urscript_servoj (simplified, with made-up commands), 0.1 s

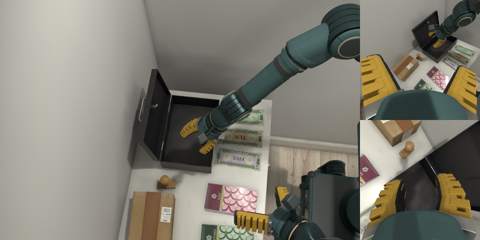R joints -19 50 -12 97 142 0 -24, 679 -31 201, 57 25 -78, 80 -42 44, 49. L joints 10 -2 -2 131 81 30 32, 502 193 433, 70 -55 -45, -70 -62 -35, 87. Torso joints 155. Camera 577 429 1365, 12 -40 -91, -99 -15 -7
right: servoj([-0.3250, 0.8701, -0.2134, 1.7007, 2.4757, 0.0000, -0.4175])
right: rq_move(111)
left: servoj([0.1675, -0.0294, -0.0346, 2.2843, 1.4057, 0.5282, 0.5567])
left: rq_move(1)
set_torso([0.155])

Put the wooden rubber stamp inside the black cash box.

right: servoj([-0.3127, 1.0067, -0.1447, 1.5132, 2.4374, -0.1464, -0.4394])
right: rq_move(115)
left: servoj([0.1679, -0.0286, -0.0350, 2.2832, 1.4040, 0.5299, 0.5579])
